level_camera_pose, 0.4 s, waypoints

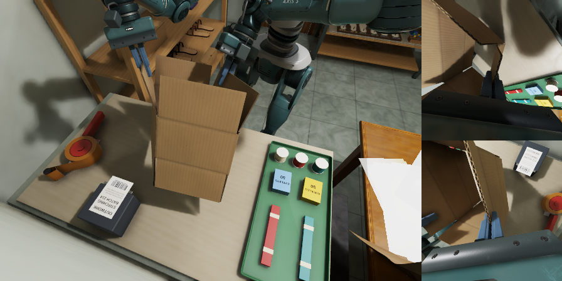R -176 345 475, 17 93 -31, -95 7 -30, 3. L 31 404 508, -43 78 -46, 86 50 5, 3. Base. Camera 682, -1 81 59, 100 1 0
R456586369517593469405507470003 L508601377457578454586550505003 B500500500

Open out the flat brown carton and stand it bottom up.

R456587369527589464405530502000 L518599373447581475584546472000
